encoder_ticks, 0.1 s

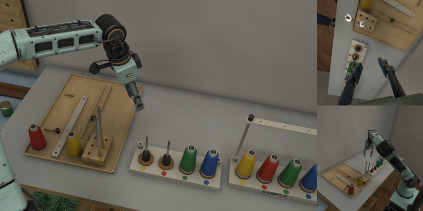R joints -47 47 -88 98 45 69 7, 532 -126 267, 14 -21 -97, 81 59 -1, 58. Torso joints 387. Base. Camera -209 -309 1028, 69 10 -72, 20 -98 6
1508,2587,1045,3160,2565,2831,2128,58,387,0,0,2048

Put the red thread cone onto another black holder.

1459,2597,1035,3132,2571,2887,2178,59,387,0,0,2048
